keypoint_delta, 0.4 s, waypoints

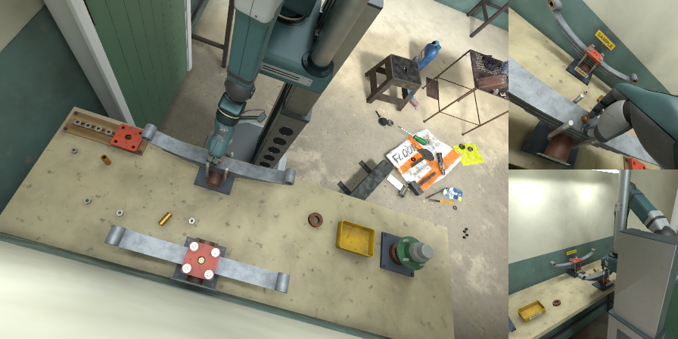R 39 731 331, 0 100 0, -42 0 -91, 7, tips 16 32 124, 15 64 126, 6 43 74. Base. Camera 866, 19 91 37, 98 -21 0

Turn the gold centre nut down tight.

R493500487497499496500499504t500500500i500497499m499500500 B500500500
